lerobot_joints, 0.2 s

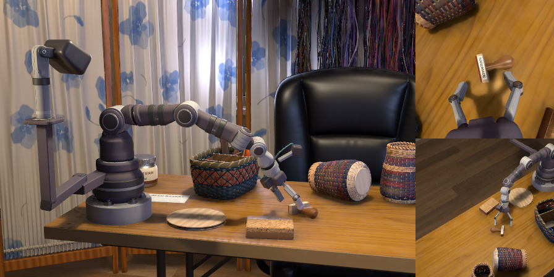R joints -1 77 5 46 -21 30 -29, 434 107 785, 40 39 -83, 70 -71 0, 73. Camera 599 -1331 1216, -26 95 -18, 97 26 -1
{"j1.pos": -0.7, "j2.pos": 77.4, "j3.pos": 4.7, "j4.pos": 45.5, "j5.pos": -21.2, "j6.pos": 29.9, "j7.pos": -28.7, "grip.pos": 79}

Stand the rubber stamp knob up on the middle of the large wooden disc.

{"j1.pos": -1.0, "j2.pos": 81.3, "j3.pos": 5.3, "j4.pos": 41.0, "j5.pos": -20.5, "j6.pos": 30.6, "j7.pos": -29.0, "grip.pos": 41}
